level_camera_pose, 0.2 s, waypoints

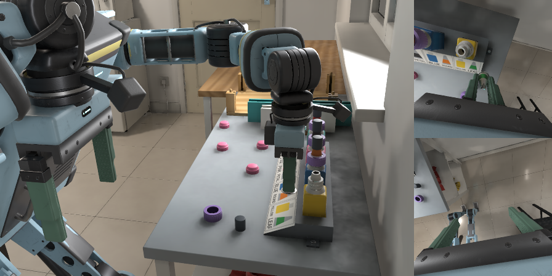R -155 245 398, 0 100 0, -23 0 -97, 110. L 131 386 652, 0 100 -1, -24 -1 -97, 20. Base. Camera 515, -2 41 91, 100 5 0
R461561349500600500477500403110 L533597413500600499476499403020 B500500500

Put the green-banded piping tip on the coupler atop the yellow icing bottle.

L542590419500600499476499403014
